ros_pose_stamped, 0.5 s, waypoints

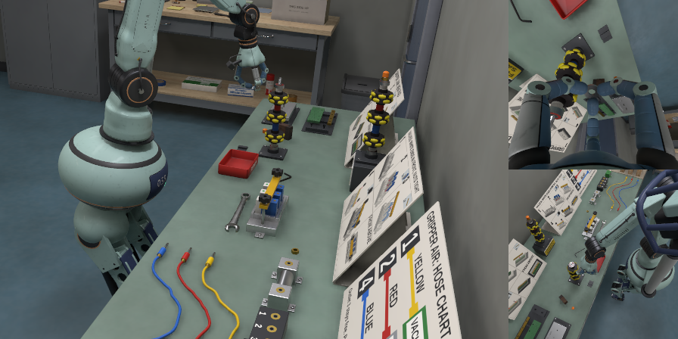R 290 276 228, 18 16 -97, -47 88 6, 18, tips 0 -18 133, 13 8 132, -16 8 132. Base. Camera 634 -1489 755, -16 89 -42, 97 21 8
pose: {position: {x: 0.2898, y: 0.2761, z: 0.2279}, orientation: {x: -0.239, y: 0.963, z: 0.058, w: 0.107}}
gripper: {position: 0.0179}
thumb: {thumb_x: 0.0000, thumb_y: -0.0180, thumb_z: 0.1332}
index: {index_x: 0.0130, index_y: 0.0076, index_z: 0.1324}
middle: {middle_x: -0.0156, middle_y: 0.0085, middle_z: 0.1324}
base: {forward: 0.0000, left: 0.0000, turn_left: 0.000}

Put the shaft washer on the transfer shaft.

pose: {position: {x: 0.3570, y: 0.2767, z: 0.3016}, orientation: {x: -0.241, y: 0.971, z: 0.007, w: 0.004}}
gripper: {position: 0.0031}
thumb: {thumb_x: 0.0000, thumb_y: -0.0030, thumb_z: 0.1229}
index: {index_x: -0.0041, index_y: -0.0027, index_z: 0.1172}
middle: {middle_x: 0.0030, middle_y: -0.0022, middle_z: 0.1171}
base: {forward: 0.0001, left: 0.0000, turn_left: 0.000}
